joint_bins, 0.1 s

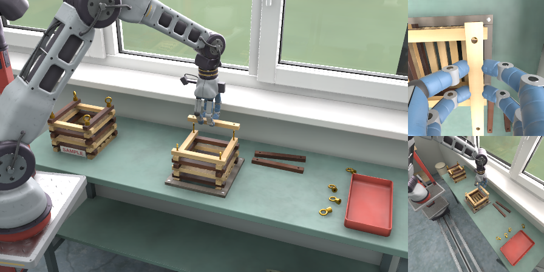R joints -45 35 89 0 56 -34, 746 432 877, 0 1 -100, 20 98 1, 12, tips 18 -14 145, 18 14 145, -18 14 145, -18 -14 146. Torso joints 296. Base. Camera 932 -828 1584, -13 85 -52, 99 16 0

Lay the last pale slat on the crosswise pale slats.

128 128 129 128 126 128 0 128 128 128 128 128 128 128 128 128 128 128 128 128 128 128 128
